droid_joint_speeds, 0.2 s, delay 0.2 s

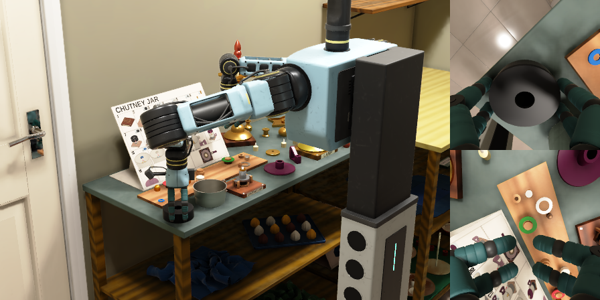R joints 69 24 -71 74 -111 94 69, 549 -118 130, 0 0 -100, -92 38 0, 17, tips 19 -17 109, 19 16 109, -19 16 109, -19 -16 109. L joints 71 66 -102 114 -111 67 11, 389 270 24, 0 0 -100, 74 -68 0, 81, tips 18 48 131, 19 -49 131, -19 -49 131, -19 48 131. Torso joints 736. Base. Camera -919 1446 887, 64 -67 -36, -73 -69 -1

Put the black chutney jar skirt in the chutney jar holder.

[0.00, 0.00, 0.00, 0.00, 0.00, 0.00, 0.00, 0.86, 0.000, 0.000, 0.000, 0.000, 0.000, 0.000, 0.000, 0.000, 0.000, 0.000, 0.000, 0.000, 0.04, 0.04, 0.03, 0.06, 0.04, 0.06, 0.00, 0.44, 0.000, 0.000, 0.000, 0.000, 0.000, 0.000, 0.000, 0.000, 0.000, 0.000, 0.000, 0.000, 0.000, 0.000, 0.000, 0.00]
